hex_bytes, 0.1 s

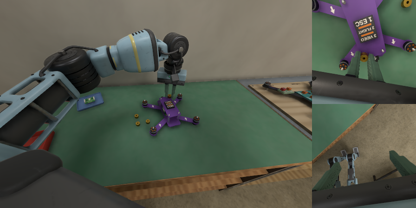R 394 177 21, 0 100 0, 95 0 -33, 110. L 65 307 386, 1 100 -1, -96 1 26, 17. Base. Head 19 44. Camera 383, 0 69 72, 100 0 0

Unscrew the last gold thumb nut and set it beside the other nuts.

8008008008008008000008007FF8007F47FA529E32800800800800800
